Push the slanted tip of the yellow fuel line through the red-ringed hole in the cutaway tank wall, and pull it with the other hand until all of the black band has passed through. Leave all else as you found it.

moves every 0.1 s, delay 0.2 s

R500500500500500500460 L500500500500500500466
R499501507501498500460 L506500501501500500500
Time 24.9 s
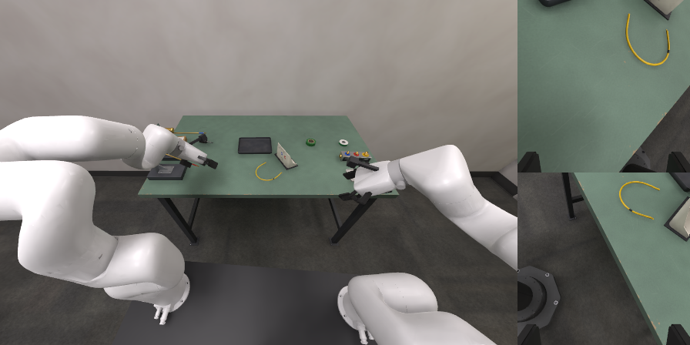C548 R577624347448579533542490590089e593566221 L444645396560578520571461441089e421552290

R497504517503495500460 L516499502503501501500
R494507532505491500460 L532499504505501501500
R492509545507487499471 L544498505507501502500
R490510554508484499500 L551498506509502502500
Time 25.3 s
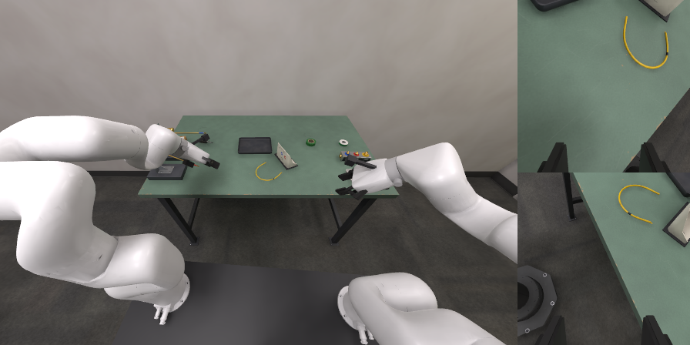C548 R576625353446578532536487592039e596561229 L451645397560577523570463439055e422551289

R489511556508483499500 L554497506510502502500
R490511556509484499500 L554497507510501502500
R490512557509484499500 L556498506509502502500
R490511556509484500500 L555498506509502502500
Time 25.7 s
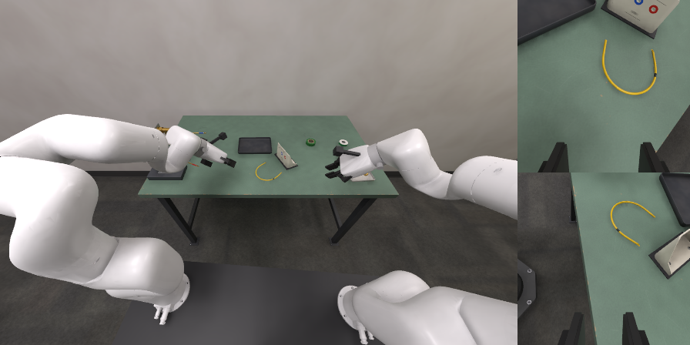C548 R572629375440575527514476596030e597552258 L472644400558575531570473433055e425552290

R489510557510483500500 L555497507510501502500
R489511555509484500500 L555497506510501503500
R491511556509484500500 L555497506510501502500
R490511556509484500500 L554498507510502502500
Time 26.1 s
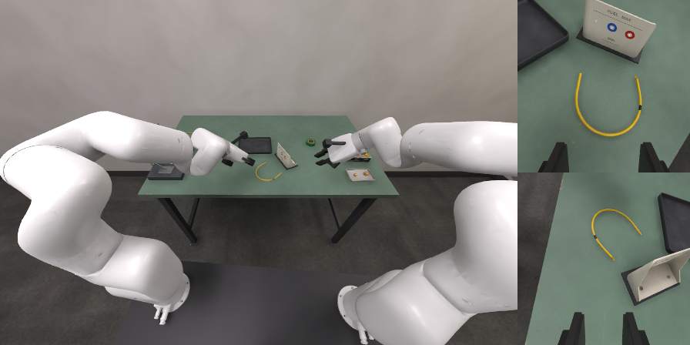C548 R567634401435573521489463592030e584554287 L497643403557572539568486428055e429553295

R490511556509484500500 L554498507510502502500
R491511553508485500500 L552496507509501502500
R492511548508487500500 L546497506508501502500
R494508534506491500500 L532498504506500501500
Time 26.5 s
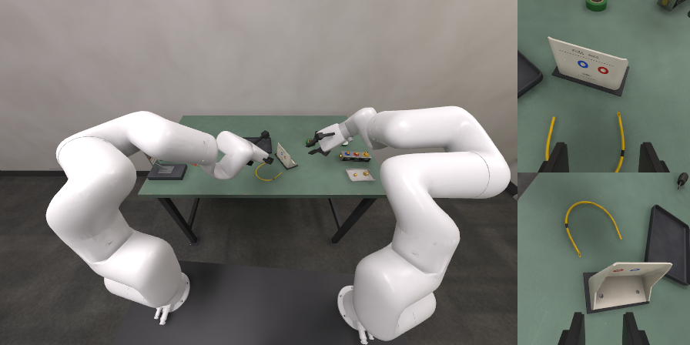C548 R564638421432572515470454584030e579567312 L516642405556569546567495426055e436557304

R497503519503495500500 L517499503
R500500508 L506499502
L502498502501500500500
hold
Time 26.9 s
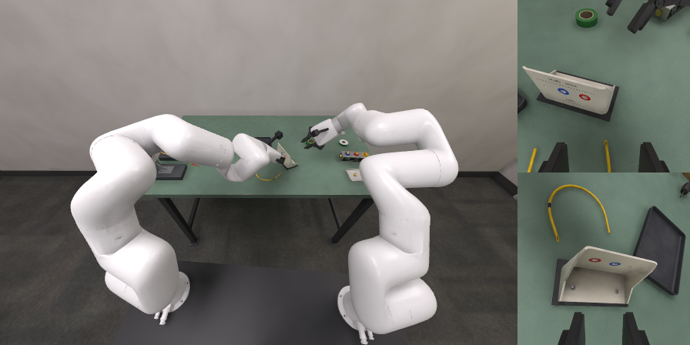C548 R562640430431571512462450578030e580576321 L524642406555567549567500426055e440559308

L500500500
hold
L501503500500500500469
L500511499499500500500
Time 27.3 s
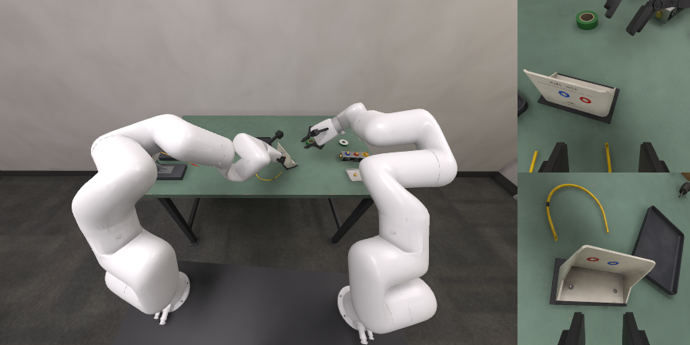C548 R562640430431571512463450578030e580576321 L525641406555567550567500425055e440559308

L500523497499499501500
L499538496498498502500
L502548495498498502500
L501550496498498502500
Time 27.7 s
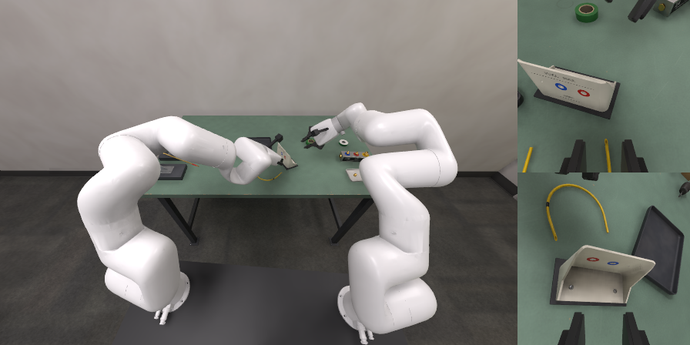C548 R562640430431571512463450578030e580575321 L525650405554568549567500426024e440562314

L500544498499498501500
L503531499500499501500
L502525500
L503513502
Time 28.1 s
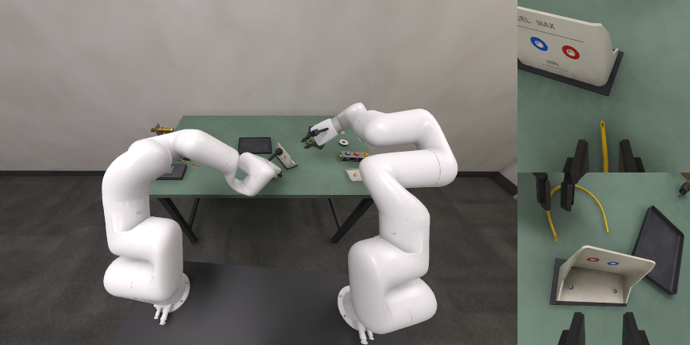C548 R562640430431571512463450578030e580575321 L525668404551571549569500428024e437574330

L501509501
hold
L500501499
L500501499
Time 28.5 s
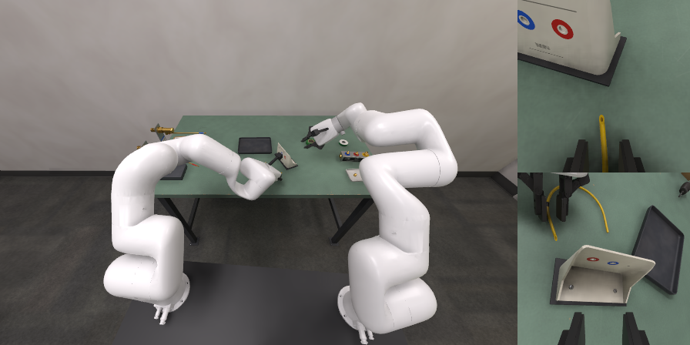C548 R562640430431571512463450578030e580575321 L526671404551571549569500428024e437577333

hold
R500500500500500500490 L500501500500500500476
hold
hold
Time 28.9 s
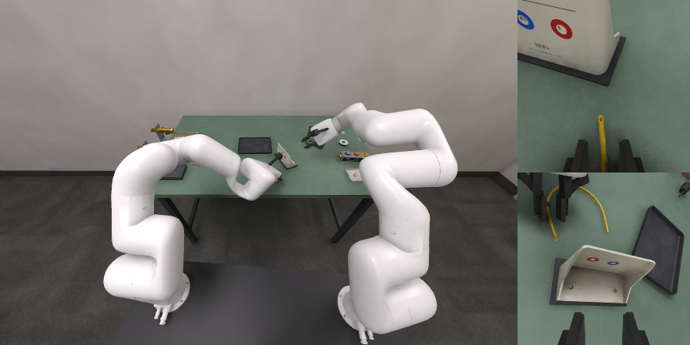C548 R562640430431571512463450578027e580576321 L526672404551571549569500428020e437577333

hold
hold
R499501500501500500500 L499496501
R497503499502501500500 L499490503500501500500
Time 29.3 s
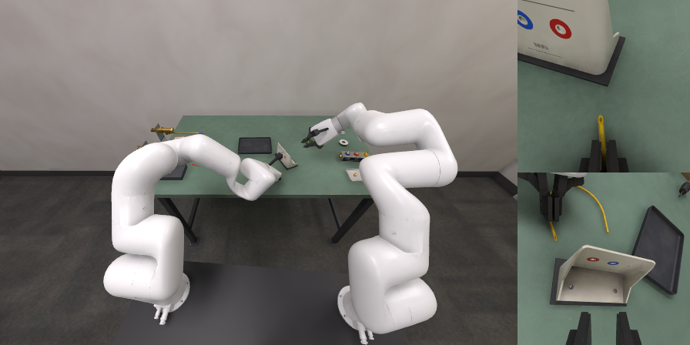C548 R562640430431571512463450578020e580575321 L526672404551571549569500428003e436577333

R493507498503502499500 L498482507500505499500
R489511498505503498500 L496478513501509498500
R485515497506504497500 L490477522501514497500
R484516497507505496500 L487480527502517496500
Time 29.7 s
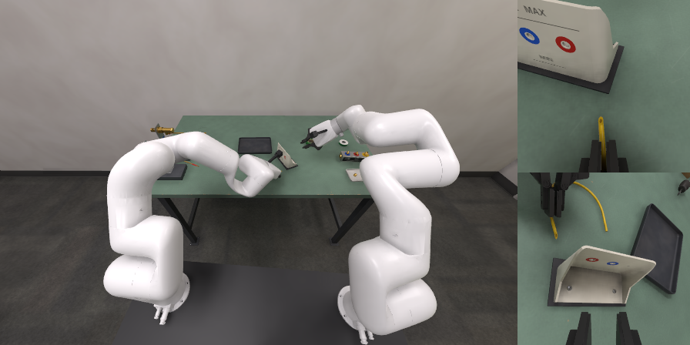C548 R560643430432571517464447577020e578573319 L525666407555570547565500424003e435573330

R483517497507505496500 L488481528502518496500
R484516497507504497500 L492485525502518496500
R488514497506503497500 L500488521501514497500
R490510497504503498500 L507494516501509498500
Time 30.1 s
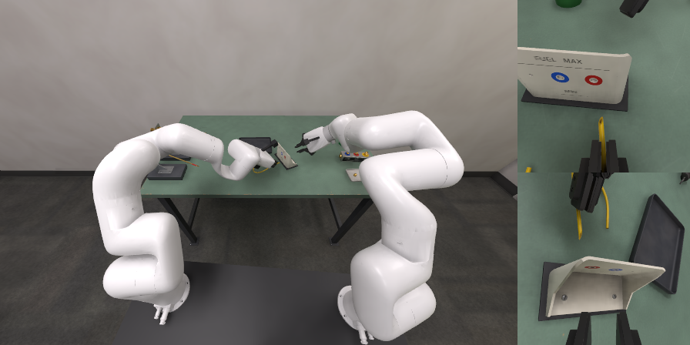C548 R553650429437572529466441574020e574569314 L521658418568566533543500410003e426573331

R493505498 L512498508500505498500
R497504499 L510500504500502499500
hold
L502500501
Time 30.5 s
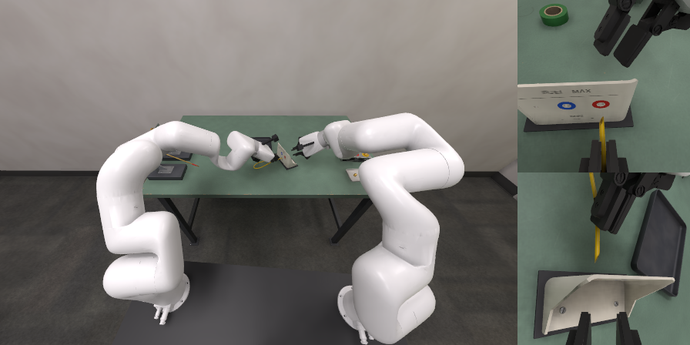C548 R550652428438572532467440573020e572568312 L524657422571564528537500407003e427576333

hold
R500500501
hold
hold
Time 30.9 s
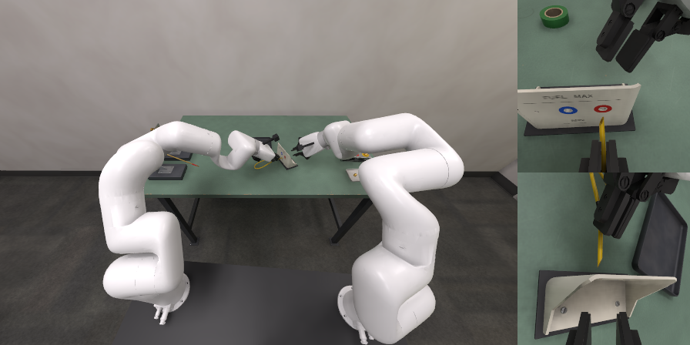C548 R550653428438572532467440573020e572568312 L525657422571564528537500407003e427576334

R499502500499499501500 L501500500
R497505501497497502500 L502501500
R495509502493495504500 L504501501
R494511503491494505500 L505501502
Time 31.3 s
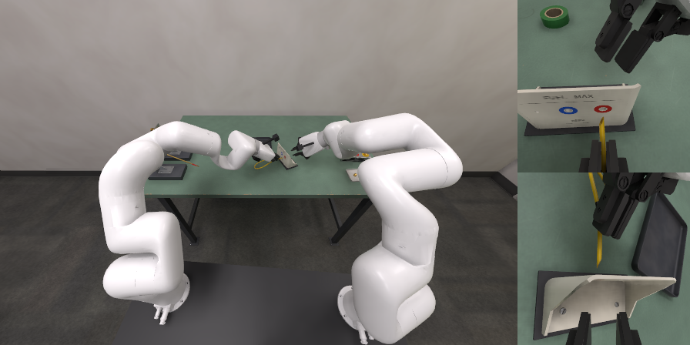C548 R550654428437572528466441574020e572569314 L525657422571564528537500407003e427576334

R493512504490494506500 L506500502
R492513503491494506500 L506501502
R492511503493495505500 L506501503
R494509502496497504500 L506501503
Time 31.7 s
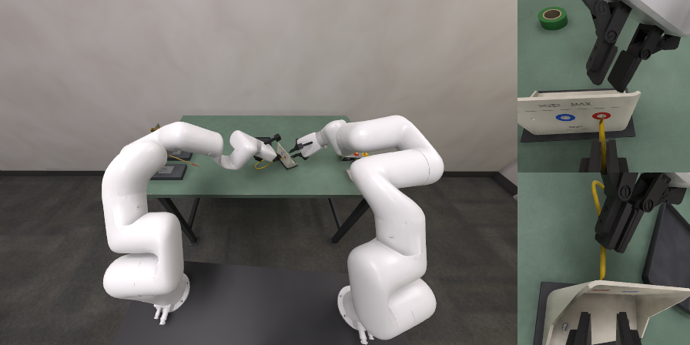C548 R547658429430570515464448578020e574578322 L527657423571564528537500407003e429577334

R494507501 L508500502
R495506501e495505503 L509501503
R496505501 L509501504
R496503501 L506500503
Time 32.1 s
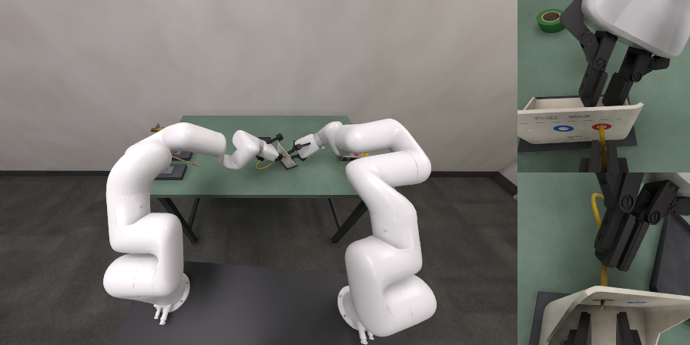C548 R544662430427568510464450578020e574582325 L531658424571564528537499407003e431578335

L503500502
L501500501
hold
hold
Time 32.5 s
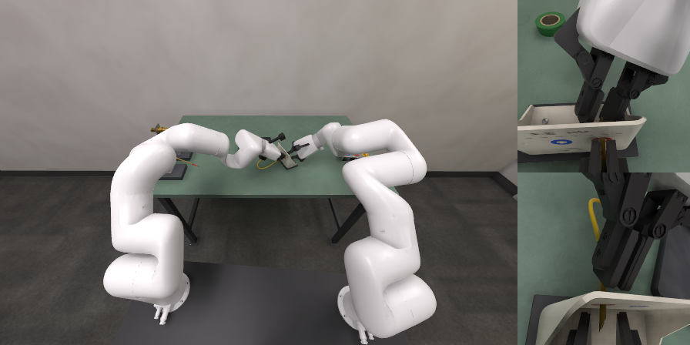C548 R544662430427568510464449578020e573582326 L532658425571564528537500407003e433579336

hold
hold
R500500500500500500480
hold
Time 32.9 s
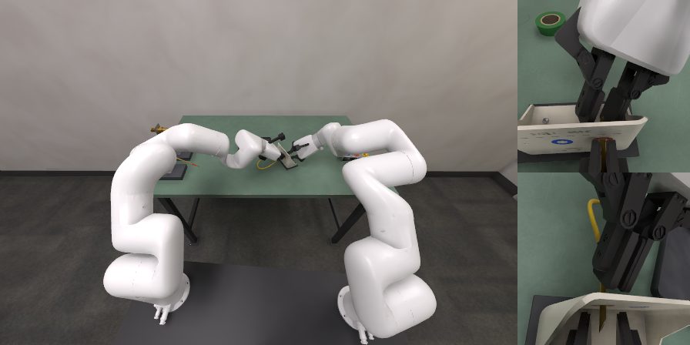C548 R544662430427568511464449578020e573582326 L532658425571564528537500407003e433579336

hold
hold
hold
hold
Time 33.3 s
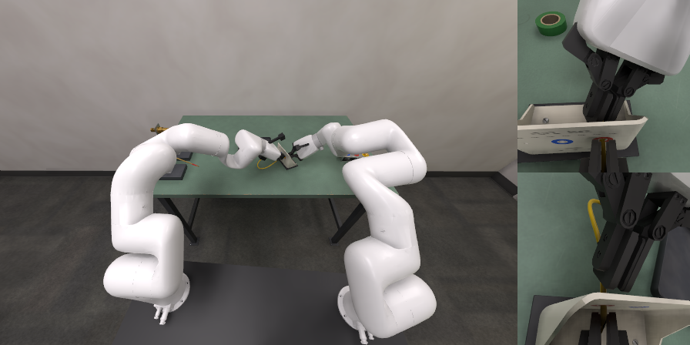C548 R544662430427568511464449578004e573582326 L532658425571564528537500407003e433579336

hold
hold
L500500500500500500524
hold
hold
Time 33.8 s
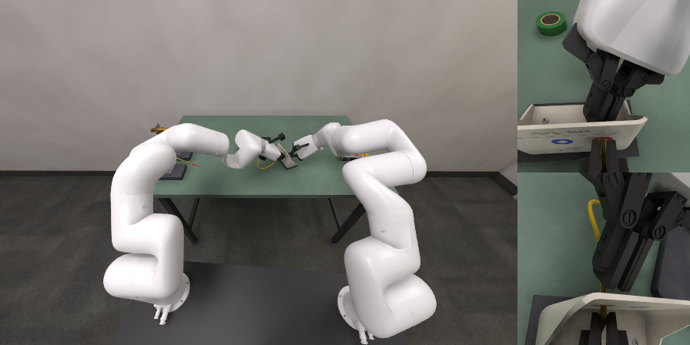C548 R544662430427568511464449578004e573582326 L532658425571564528537500407004e433579336

hold
hold
hold
R501500500 L500499500
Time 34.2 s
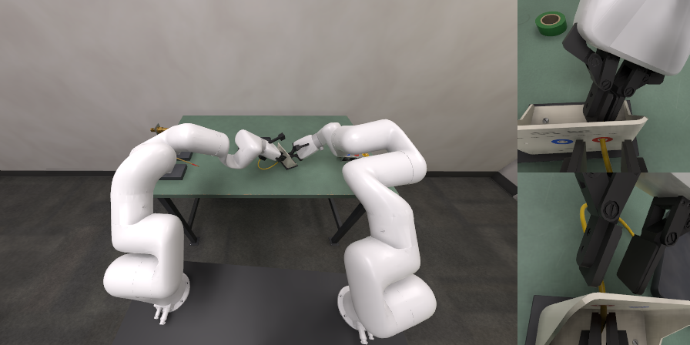C548 R544662430427568511464449578004e573582326 L532658425571564528537500407028e433579336

R504500501 L498495499
R508500503 L496490498
R514500506 L492483497e498487489
R518501509 L489479495
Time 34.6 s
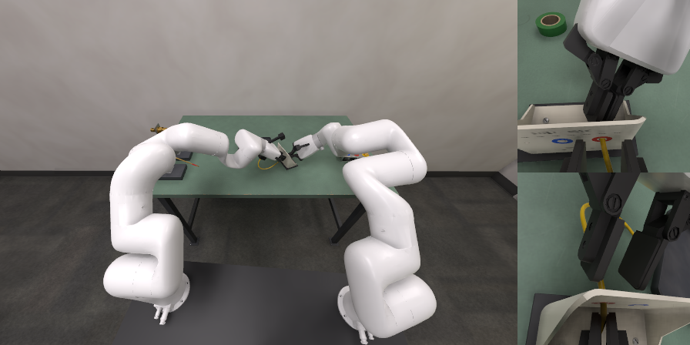C548 R545662431427568511464449578004e574583326 L531656424571564528537500407028e432578335

R523501510 L484476492
R523500511 L480478490
R523500510 L478477490
R521500510 L481480491
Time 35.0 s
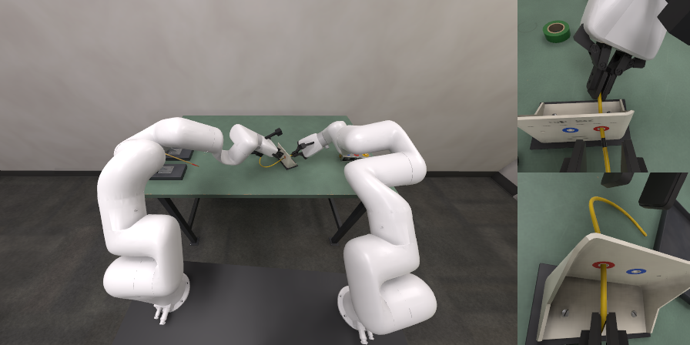C548 R554662435428568511464449578004e578587329 L524646421571564529538500407028e429571328

R517500507 L485485493
R511500506 L490491495
hold
R501500501
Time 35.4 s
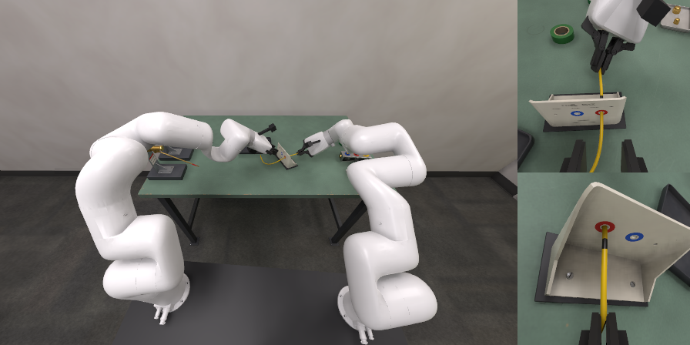C548 R560662438427568510464449578004e582590332 L519641419571564529538500407028e425565322

hold
hold
R500500500500500500534
hold
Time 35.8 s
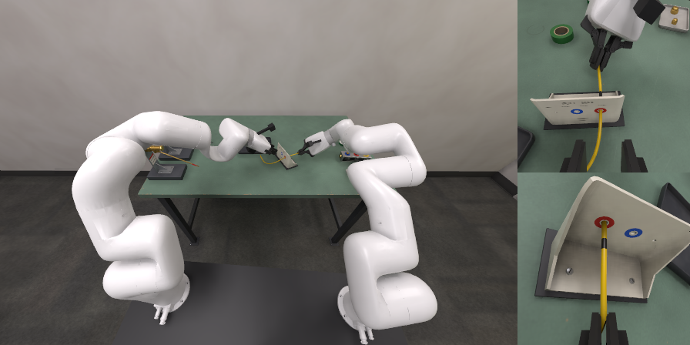C548 R561662438427568510464449578004e582591332 L518640418571564528537500407028e425565322

hold
R500500500
hold
hold
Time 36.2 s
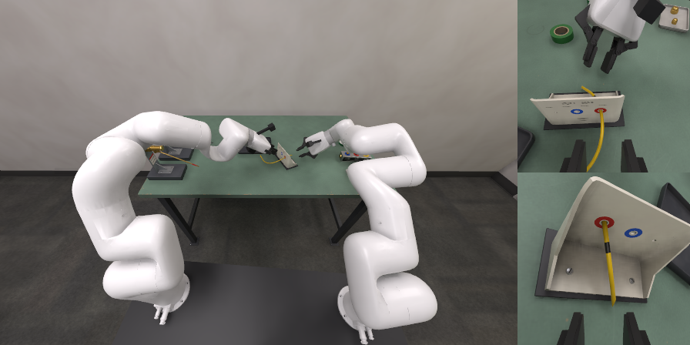C548 R561662438427568510464449578040e582591332 L519640418571564528537500407028e425565322

hold
R503497500
R506493499
R512485499
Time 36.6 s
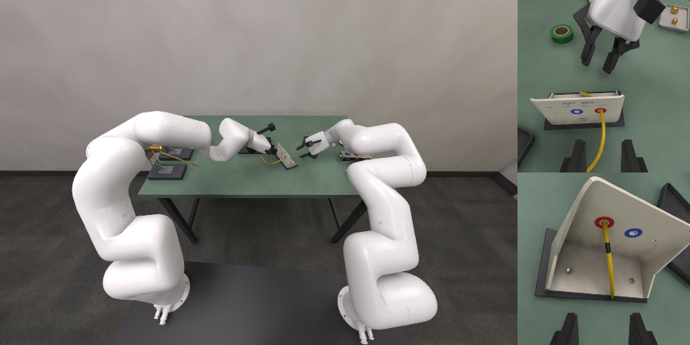C548 R561662438427568510464450578040e583591332 L519640418571564528537500407028e425565322

R514479497
R515472497
R512467497
R507471497
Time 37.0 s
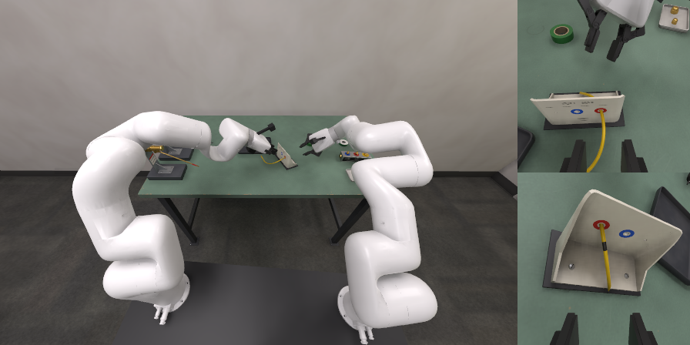C548 R566654437428568511464449578040e585587330 L519640418571564528537500407028e425565322

R505478498
R503490499
R502496500
hold
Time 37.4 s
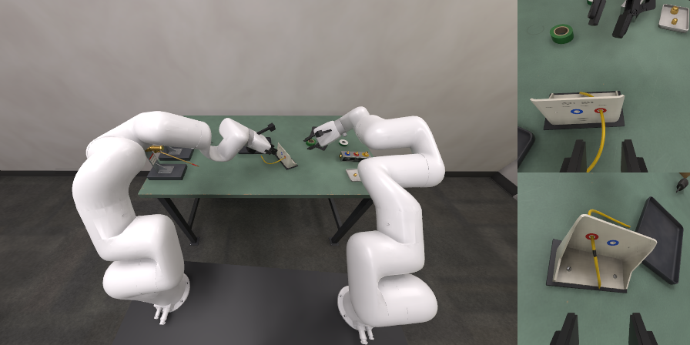C548 R568645436428568511464449578040e586584328 L519640418571564528537500407028e425565322

hold
hold
hold
R500500500
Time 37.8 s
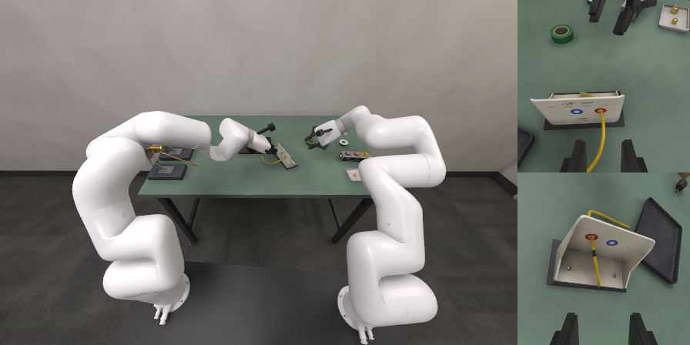C548 R568645436427568511464449578040e586584328 L519640418571564528537500407028e425565322

hold
hold
hold
hold
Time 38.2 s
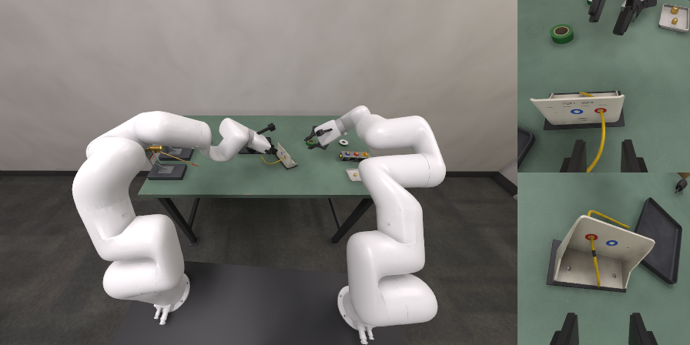C548 R568645436427568510464449578040e586584328 L519640418571564528537500407028e425565322

done
